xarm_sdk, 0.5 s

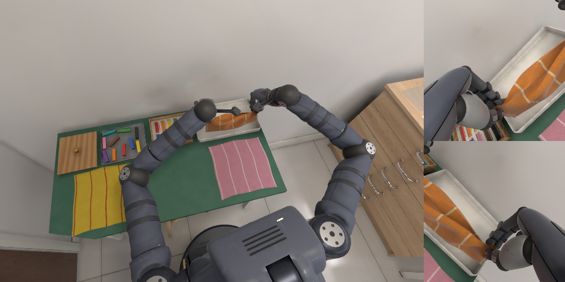R 591 -249 169, 0 0 -100, 98 20 0, 2, tips 15 38 124, 21 54 126, 4 57 125, -13 50 121, -28 52 109. L 600 -48 165, -1 0 -100, -96 26 1, 1, tips 15 -36 125, 22 -52 126, 4 -52 125, -13 -47 122, -28 -50 109. Base. Camera 110 106 924, 45 -16 -88, -28 -96 3
right.set_servo_cartesian([591.4, -249.5, 169.1, -179.8, 0.2, 101.3])
right.set_gripper_position(21)
right.move_thumb(15.4, 38.2, 123.9)
right.move_index(20.9, 54.2, 125.6)
right.move_middle(3.9, 56.9, 125.2)
right.move_ring(-12.7, 50.2, 121.4)
right.move_little(-27.9, 51.9, 108.8)
left.set_servo_cartesian([600.4, -48.0, 165.2, 179.7, -0.1, -105.3])
left.set_gripper_position(7)
left.move_thumb(15.1, -35.9, 124.6)
left.move_index(21.5, -51.7, 125.8)
left.move_middle(4.1, -51.7, 125.0)
left.move_ring(-12.6, -47.4, 121.5)
left.move_little(-28.0, -49.6, 109.4)
base.move(0.0, 0.0, 0.0)

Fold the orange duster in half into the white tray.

right.set_servo_cartesian([592.2, -251.0, 169.1, -179.8, 0.2, 101.3])
right.set_gripper_position(6)
right.move_thumb(15.4, 38.9, 123.7)
right.move_index(20.6, 52.6, 124.5)
right.move_ring(-12.7, 50.9, 121.4)
right.move_little(-27.8, 51.8, 108.8)
left.set_servo_cartesian([601.3, -49.9, 165.1, 179.8, -0.1, -105.3])
left.set_gripper_position(2)
left.move_thumb(15.2, -38.1, 124.4)
left.move_index(20.9, -50.6, 124.8)
left.move_middle(4.2, -51.8, 124.1)
left.move_ring(-12.6, -47.9, 121.5)
left.move_little(-27.9, -50.2, 109.4)
